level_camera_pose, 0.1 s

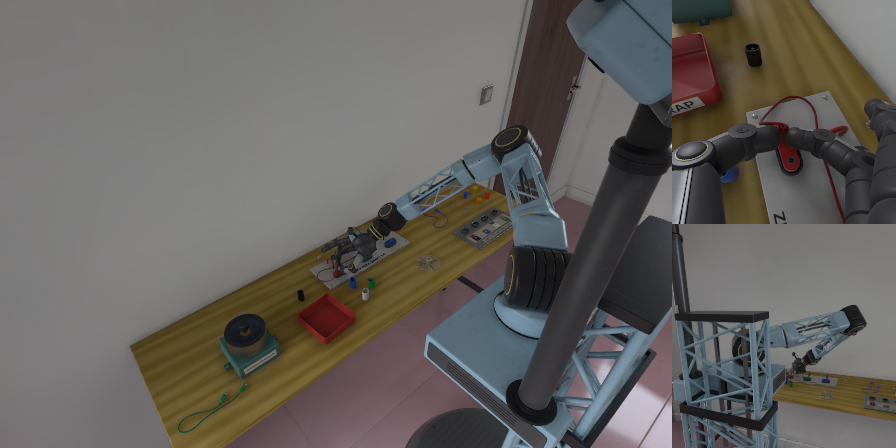R -42 997 1103, -75 61 -26, -32 2 95, 4, tips 0 -15 158, 30 94 177, 0 12 161, -30 94 176. Base. Camera 1051, -3 59 81, 100 5 0
R490749526425561474468502595004t500500500i500500500m500500500r500500500 B500500500

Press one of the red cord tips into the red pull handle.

R490750526425561474468502595000t500507496m500490494
